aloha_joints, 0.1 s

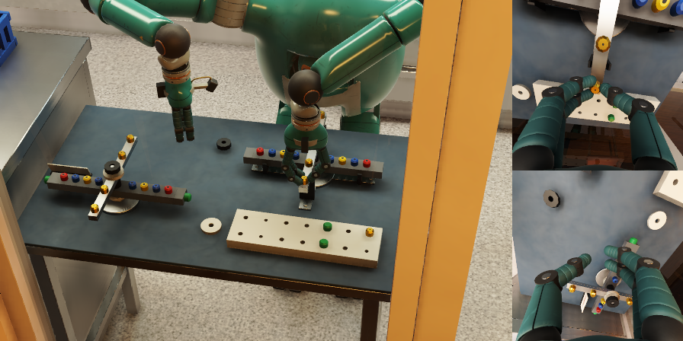R joints 133 89 -86 115 111 -91 35, 459 -263 152, 0 0 -100, 94 34 0, 18, tips 0 -18 145, 12 17 146, -12 18 147. L joints 156 40 -122 92 -49 62 157, 509 18 99, 0 0 -100, -9 100 0, 6, tips 0 11 145, 12 -10 146, -12 -13 146. Torso joints 340. Base. Camera 1830 212 1303, -73 -17 -66, -19 98 -4
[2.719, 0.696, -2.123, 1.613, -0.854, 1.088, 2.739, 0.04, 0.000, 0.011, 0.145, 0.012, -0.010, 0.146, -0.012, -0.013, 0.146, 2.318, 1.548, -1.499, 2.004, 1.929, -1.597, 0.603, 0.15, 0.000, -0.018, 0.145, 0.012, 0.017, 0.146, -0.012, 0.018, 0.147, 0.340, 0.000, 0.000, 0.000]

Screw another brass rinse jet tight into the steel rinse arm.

[2.660, 0.727, -2.030, 1.613, -0.937, 1.144, 2.325, 0.00, 0.000, -0.009, 0.135, 0.012, 0.005, 0.139, -0.012, 0.005, 0.138, 2.318, 1.549, -1.499, 2.004, 1.929, -1.597, 0.603, 0.15, 0.000, -0.017, 0.145, 0.012, 0.017, 0.146, -0.012, 0.017, 0.147, 0.340, 0.000, 0.000, 0.000]
